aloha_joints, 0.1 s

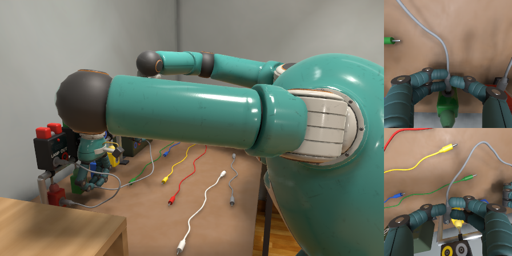R joints 117 56 -70 106 88 -93 3, 523 -93 115, 16 -3 -99, 29 96 2, 3, tips 0 -11 129, 12 9 130, -12 10 131. L joints 121 49 -90 87 94 -75 -30, 587 81 35, 10 -2 -100, 5 100 -1, 3, tips 0 11 130, 12 -8 131, -12 -10 132. Torso joints 344. Base. Camera 147 709 414, 25 -92 -29, -97 -26 0
[2.119, 0.864, -1.570, 1.512, 1.648, -1.305, -0.515, 0.02, 0.000, 0.011, 0.130, 0.012, -0.008, 0.131, -0.012, -0.010, 0.132, 2.045, 0.977, -1.224, 1.850, 1.536, -1.632, 0.054, 0.02, 0.000, -0.011, 0.129, 0.012, 0.009, 0.130, -0.012, 0.010, 0.131, 0.344, 0.000, 0.000, 0.000]

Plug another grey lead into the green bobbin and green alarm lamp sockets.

[2.119, 0.850, -1.566, 1.472, 1.649, -1.308, -0.541, 0.00, 0.000, -0.011, 0.113, 0.012, 0.008, 0.119, -0.012, 0.010, 0.118, 2.043, 0.976, -1.225, 1.845, 1.536, -1.631, 0.050, 0.00, 0.000, 0.004, 0.119, 0.012, -0.002, 0.123, -0.012, -0.004, 0.122, 0.344, 0.000, 0.000, 0.000]
